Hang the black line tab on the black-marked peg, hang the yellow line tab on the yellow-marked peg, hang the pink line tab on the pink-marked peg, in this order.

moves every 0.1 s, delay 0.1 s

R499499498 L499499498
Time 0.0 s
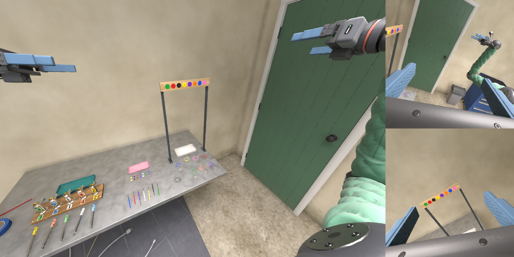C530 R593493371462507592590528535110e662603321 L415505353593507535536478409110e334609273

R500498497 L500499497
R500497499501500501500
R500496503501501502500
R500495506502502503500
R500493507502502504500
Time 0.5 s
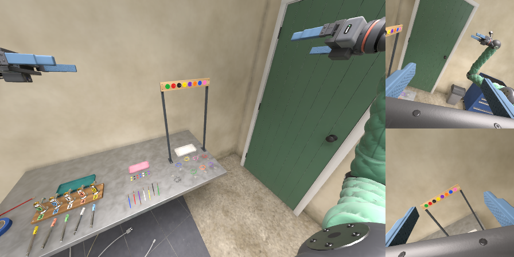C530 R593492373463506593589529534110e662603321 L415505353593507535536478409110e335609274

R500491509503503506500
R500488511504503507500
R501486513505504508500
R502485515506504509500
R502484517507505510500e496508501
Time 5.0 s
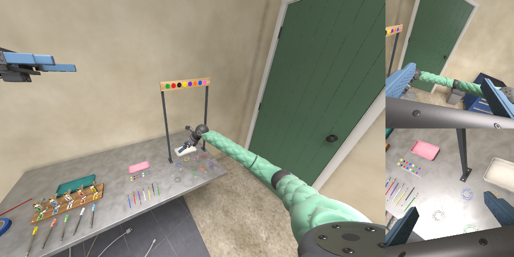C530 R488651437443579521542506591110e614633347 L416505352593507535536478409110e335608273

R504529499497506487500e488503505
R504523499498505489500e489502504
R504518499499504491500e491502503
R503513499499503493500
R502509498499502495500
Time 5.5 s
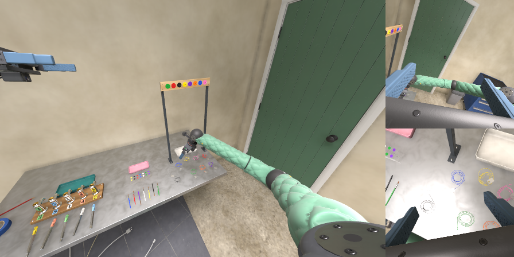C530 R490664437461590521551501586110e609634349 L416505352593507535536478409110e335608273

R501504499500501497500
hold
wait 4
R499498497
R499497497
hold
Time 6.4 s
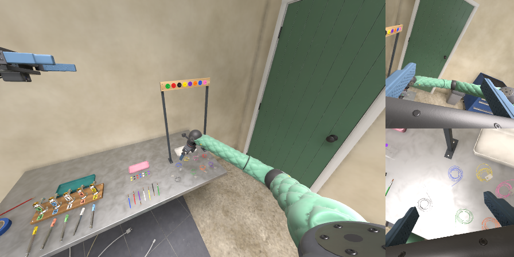C530 R491666437465591521552500586110e608634350 L416505352593507535536478409110e335608273

hold
hold
R495502497
R490506494500498499500
R481512490500495499500
R474516488499493499472
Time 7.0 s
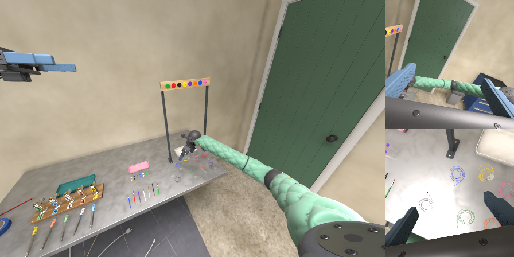C530 R489667436465591521551500586110e607635350 L416505352593507535536478409110e335608273

R467522486499492499500
R464524485500491499460
R464528483500491499460
R465529484500491499460
R469532487500490500473
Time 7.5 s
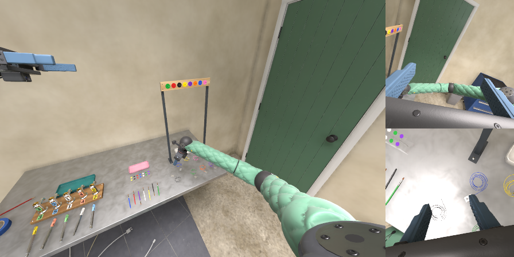C530 R473679430464592515538500592056e596640352 L416505352593507535536478409110e335608273

R472535489500490500500
R481536493500492500500e478513495
R488534495500493499500
R495525497500495500500
R498517498500497500500
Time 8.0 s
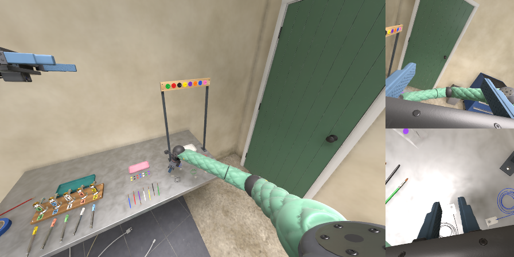C530 R461697426463593508523501597029e585646350 L416505352593507535536478409110e335608273

R500507499
hold
hold
hold
R501503498
R502507497501500500500
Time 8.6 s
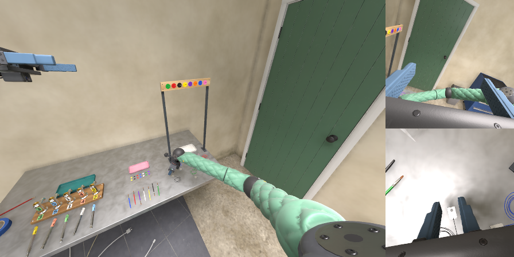C530 R461702426463593507521501598029e584647350 L416505352593507535536478409110e335608273

R503512497
R502512497
R500512498
R499508498
hold
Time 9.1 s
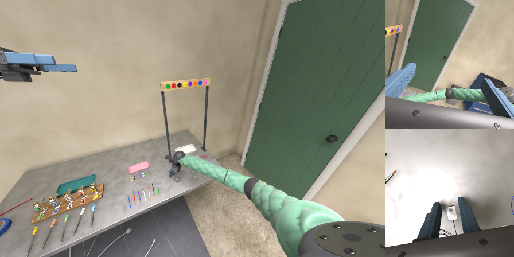C530 R461708425463593508521500598029e584648348 L416505352593507535536478409110e335608273

hold
R500499499500500500494
hold
hold
R499499499500500500494
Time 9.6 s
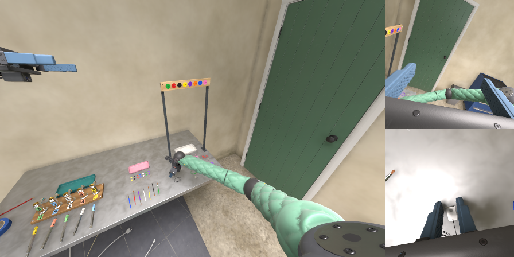C530 R462709425463593508521500598023e584648348 L416505352593507535536478409110e335608273

hold
R500499499501500500494
hold
R500499498500500500495
hold
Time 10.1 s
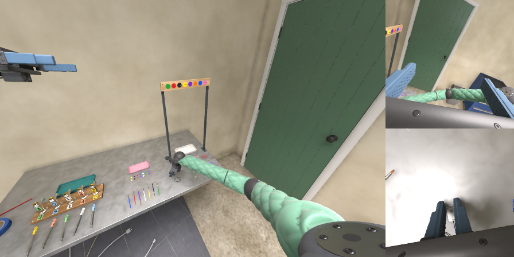C530 R462709425463592508521500598014e584648348 L416505352593507535536478409110e335608273

R499499499500500500495
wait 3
R500493499
R500486499
R500475499500501500500
R500466498500502501500
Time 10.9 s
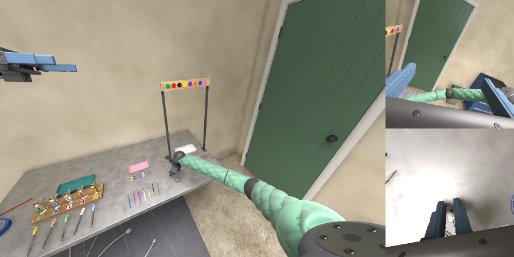C530 R462706425463592508521500598014e585648348 L416505352593507535536478409110e335608273

R500455499502502503500
R500448500505502506500e514493502
R501443501507502509500e518494499
R502440501509502511500e521495497
R503441501509502512500
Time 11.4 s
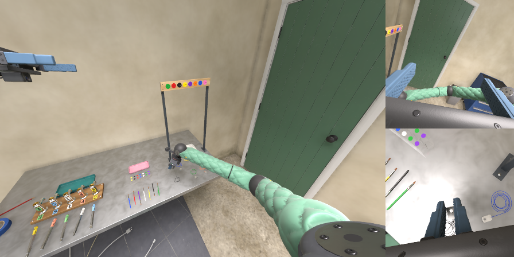C530 R462684425456589515524496597014e591644350 L416505352593507535536478409110e335608273

R502441501509502512500
R504442502509502513500
R505440502509502513500
R507441503508503514500
R507440503508503514500
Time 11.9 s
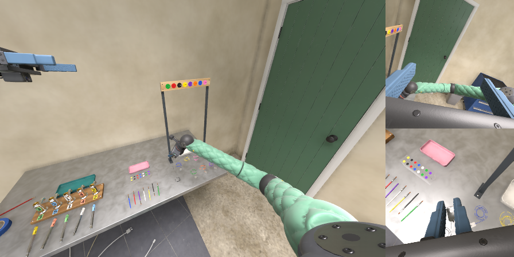C530 R464654427440574530530486594014e602641348 L416505352593507535536478409110e335608273

R508440504507504515500
R508440504507504515500
R510442505507505514500
R511441506507506514500
R512440506507507515500
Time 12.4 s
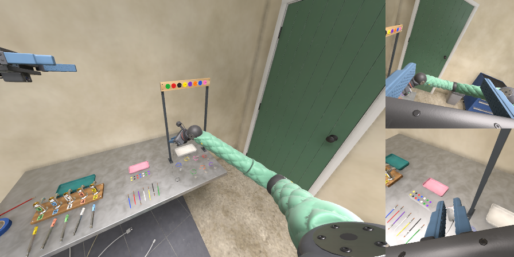C530 R469624429427552544541482590014e609639346 L416505352593507535536478409110e335608273

R512441506507507515500
R513442508507507515500
R515441509507508516500
R515443510507509516500
R516442511507509515500
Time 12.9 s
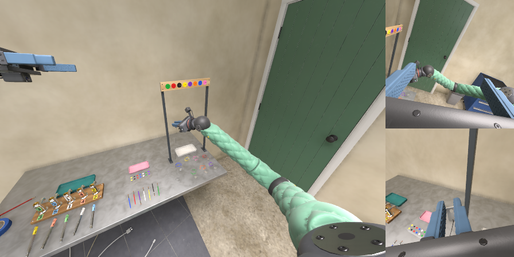C530 R476594434423526558556484581014e610641343 L416505352593507535536478409110e335608273

R516443512507509515500
R518443513508510515500
R518444515508511515500
R518444518508511515500e464513503
R517445521509511515500e460510506
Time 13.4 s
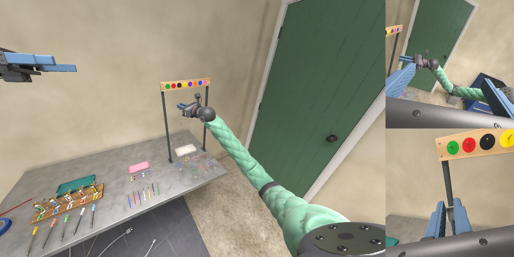C530 R485565441431498572572491569014e598647343 L416505352593507535536478409110e335608273

R516446524510510515500
R511455527508509512500
R504467530506507509500
R497480527
R492493521
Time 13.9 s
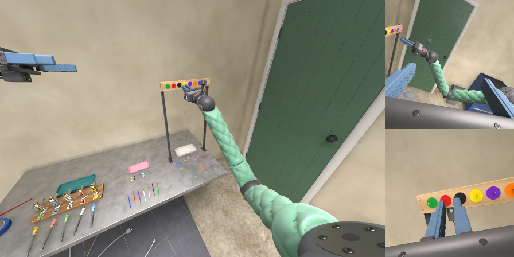C530 R493541454445474580583499556014e577649349 L416505352593507535536478409110e335608273

R492499515e495494507
R493501510e498496505
R495501506e499497503
R496500503e500498502
Re501498501
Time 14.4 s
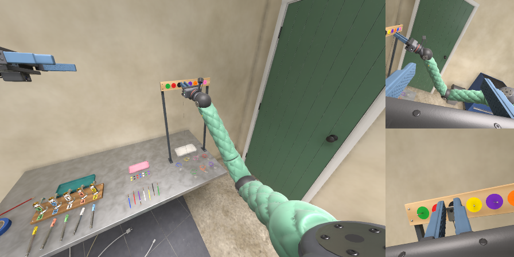C530 R490540463447472580583500555014e573646352 L416505352593507535536478409110e335608273

hold
R499499498
hold
hold
hold
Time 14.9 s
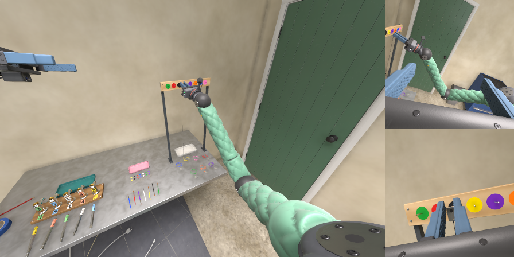C530 R490540463447472580583500555014e573646353 L416505352593507535536478409110e335608273

hold
hold
hold
hold
hold
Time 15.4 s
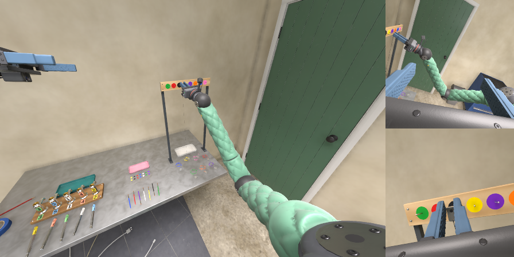C530 R490540463447472580583500555014e573646353 L416505352593507535536478409110e335608273

hold
hold
hold
hold
hold
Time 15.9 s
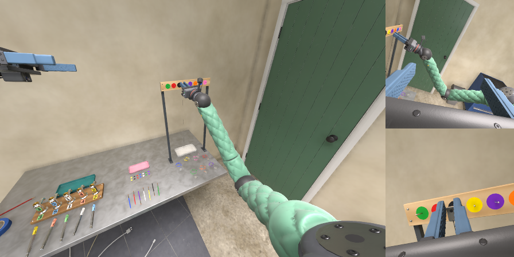C530 R490540463447472580583500555014e573646353 L416505352593507535536478409110e335608273

hold
hold
hold
hold
hold
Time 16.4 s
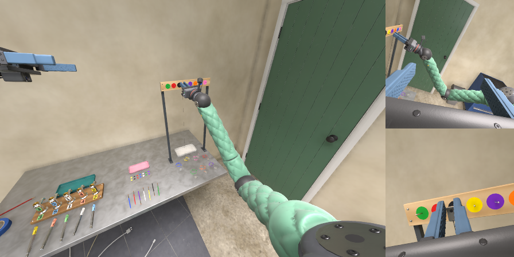C530 R490540463447472580583500555014e573646353 L416505352593507535536478409110e335608273

hold
hold
hold
hold
hold
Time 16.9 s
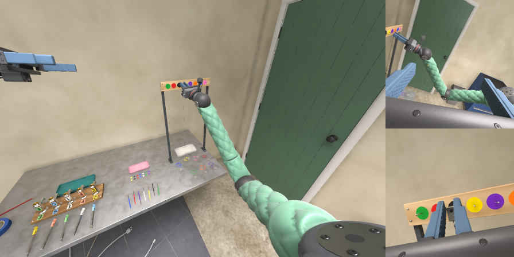C530 R490540463447472580583500555014e573646353 L416505352593507535536478409110e335608273

hold
hold
hold
hold
hold
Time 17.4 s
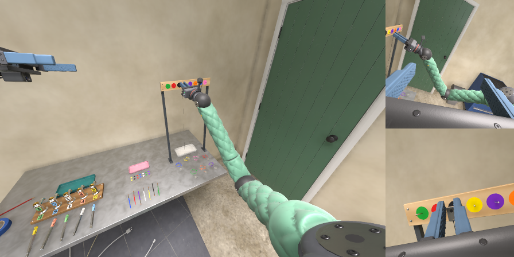C530 R490540463447472580583500555014e573646353 L416505352593507535536478409110e335608273

hold
hold
hold
hold
R498499501500501501500
R496500504e489503499
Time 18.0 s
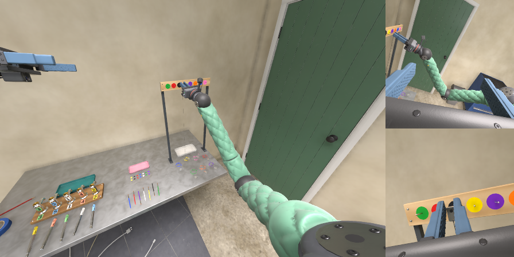C530 R490540463447472580583500555014e573646353 L416505352593507535536478409110e335608273

R495500505e485503499
R495500504e486503499
R496499503e491501500
R497500503
R497499504
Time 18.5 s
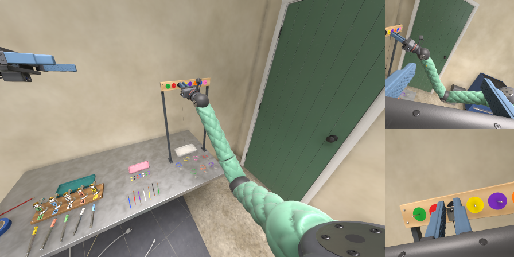C530 R488541466448472580584501555014e566648352 L416505352593507535536478409110e335608273

R496500504
R496499504
R496500504
R496500504
R496500504
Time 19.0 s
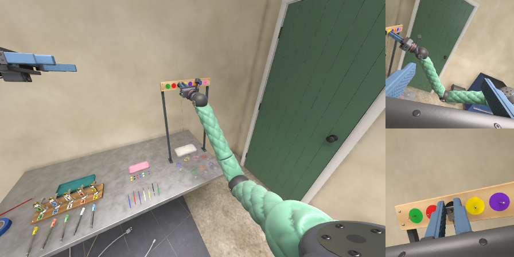C530 R486541470448472580584501555014e564647353 L416505352593507535536478409110e335608273

hold
R499499499
hold
hold
hold
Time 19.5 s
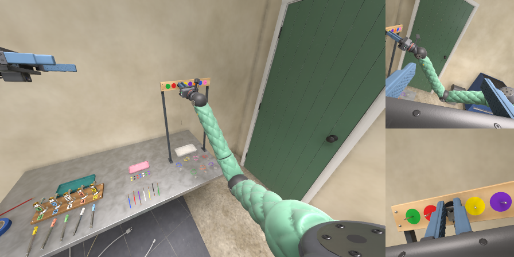C530 R486542471448472580584501555014e564646354 L416505352593507535536478409110e335608273

hold
hold
hold
hold
hold
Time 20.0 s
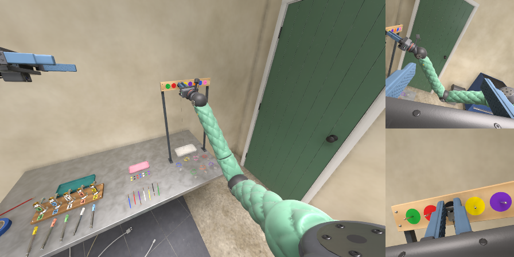C530 R486542471448472580584501555014e564646354 L416505352593507535536478409110e335608273

hold
hold
hold
hold
hold
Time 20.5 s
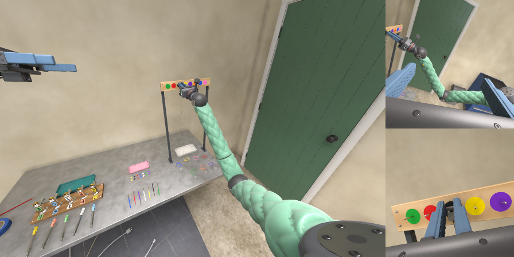C530 R486542471448472580584501555014e564646354 L416505352593507535536478409110e335608273

hold
hold
hold
hold
hold
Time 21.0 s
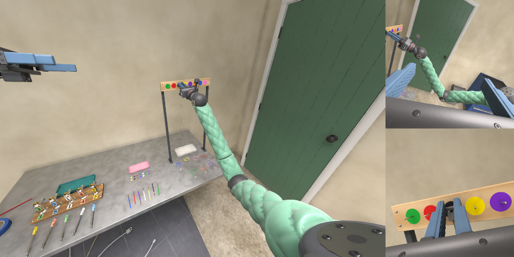C530 R486542471448472580584501555014e564646354 L416505352593507535536478409110e335608273

hold
hold
hold
hold
hold
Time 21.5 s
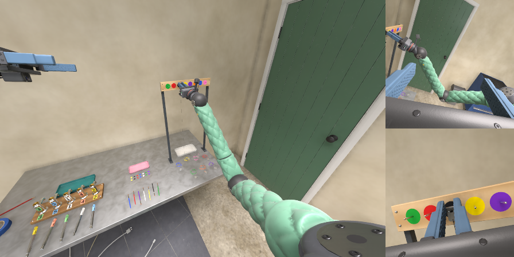C530 R486542471448472580584501555014e564646354 L416505352593507535536478409110e335608273

hold
hold
hold
hold
hold
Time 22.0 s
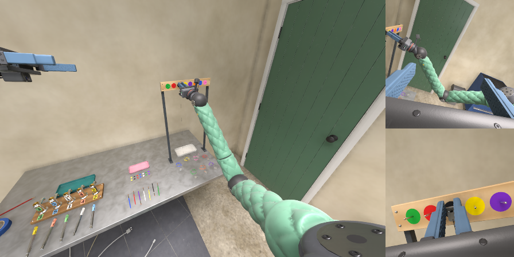C530 R486542471448472580584501555014e564646354 L416505352593507535536478409110e335608273

hold
hold
hold
hold
hold
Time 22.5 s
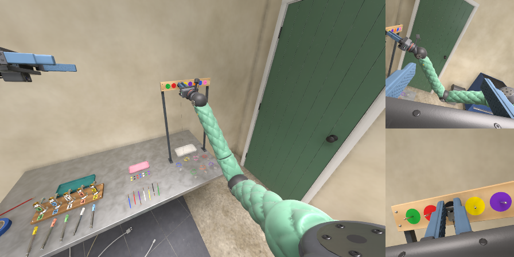C530 R486542471448472580584501555014e564646354 L416505352593507535536478409110e335608273

hold
R499499498500500500514
hold
hold
hold
R500498497
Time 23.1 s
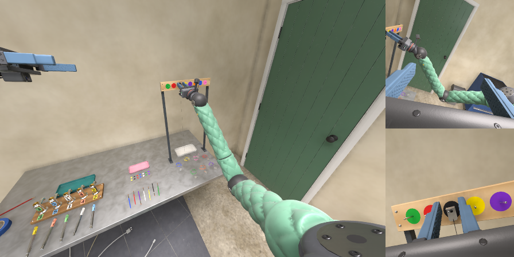C530 R486542471448472580584501555028e564646354 L416505352593507535536478409110e335608273

R502498494
R506498488
R510499481
R513502475500499500500
R513511472497495499500
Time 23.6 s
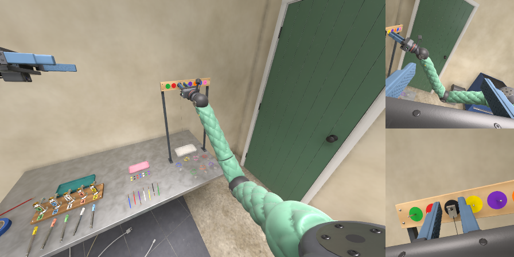C530 R488542467448472580584501555028e566648352 L416505352593507535536478409110e335608273

R512522473493491497500e554501490
R509532477490487496500
R507540481488485495500
R505546486488484493500
R504549489488484492500
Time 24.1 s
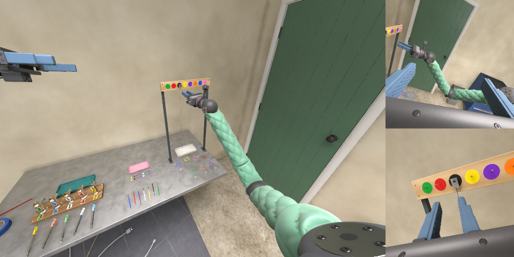C530 R494554456434484574574505567028e589649346 L416505352593507535536478409110e335608273

R503552491488485491500
R502553492487486490500
R502557494487488489500
R502560496488490488500
R501562498489492487500
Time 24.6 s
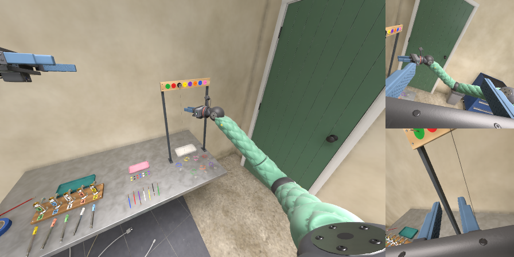C530 R495582452418510556557512581028e615638342 L416505352593507535536478409110e335608273

R502562501489495486500
R502561503489499485500
R501560504490503486500
R501559506490506486500
R501558507490509486500
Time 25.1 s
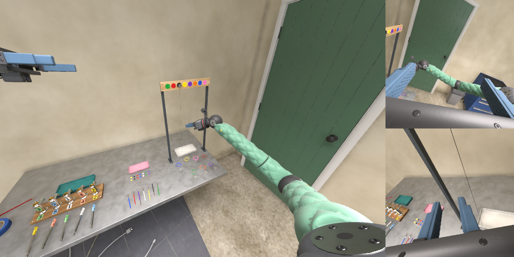C530 R496614453421539547556516582028e620635341 L416505352593507535536478409110e335608273

R501555508491512487500
R501553508492514488500
R501547508492516489500
R501544508492517489500
R500540508493517491500
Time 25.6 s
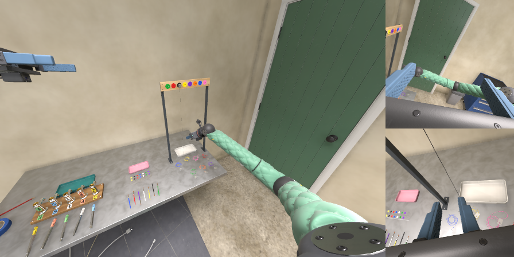C530 R498642458442562553574514565028e615639342 L416505352593507535536478409110e335608273

R501539508493518491500
R500537507493518492500
R500534507493518493500
R501534507493518493500
R500531506493518494500
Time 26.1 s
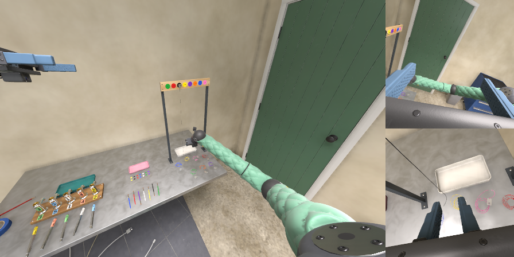C530 R498663463469576557592510537028e602645343 L416505352593507535536478409110e335608273

R499532506493519494500
R499530506493518495500e472500510
R499530506493518495500e479489518
R500529506493518495500e483481523
R499531506493518496500e482479524
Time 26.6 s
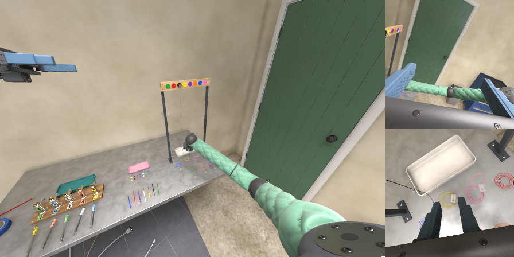C530 R499680466494585553600504506028e589647348 L416505352593507535536478409110e335608273

R499531506494516497500e482480522
R497534507496511499500e486481519
R497533507e490485515
R498525504500501501500e492493507
R499515501e493500502
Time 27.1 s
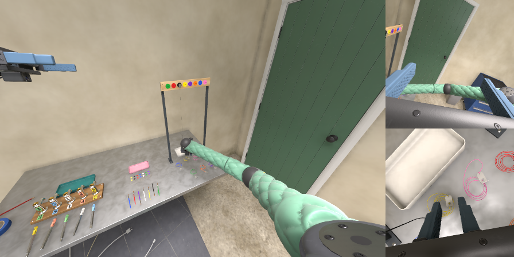C530 R498697470508589545598499483028e583637358 L416505352593507535536478409110e335608273

R499507499
R499501498500500500500
R499498498
hold
R500499499
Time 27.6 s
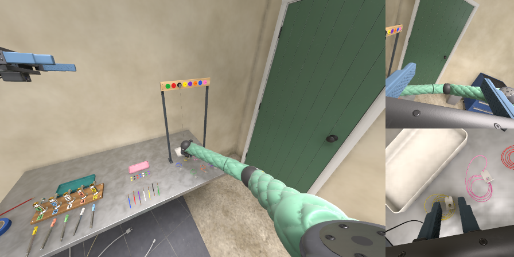C530 R498701471508589545598500482028e582637358 L416505352593507535536478409110e335608273

hold
hold
hold
R498503498
R496508497
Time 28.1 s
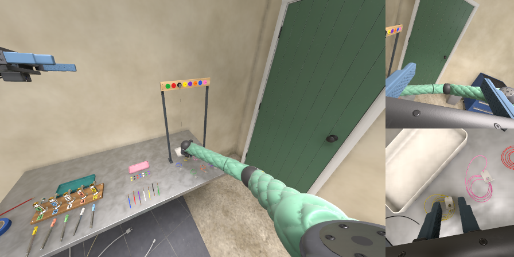C530 R498702471508589545598500482028e582637358 L416505352593507535536478409110e335608273

R496512496e494498503
R497512497e496492506
R499510498e496494505
R499507499
R500503499
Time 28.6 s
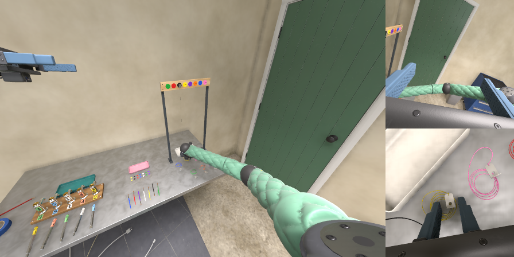C530 R496708470508589545598500482028e581636359 L416505352593507535536478409110e335608273

hold
R500499499500500500494
hold
R500499498500500500494
hold
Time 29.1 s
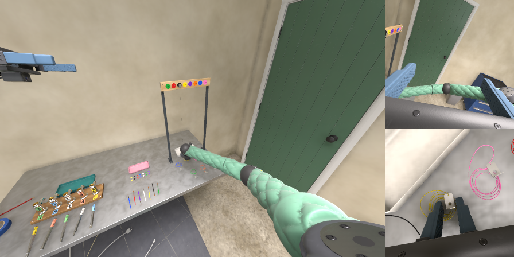C530 R496709470508589545598500483022e581636359 L416505352593507535536478409110e335608273

R500498499500500500494
hold
R499499499500500500495
hold
R500499499500500500495
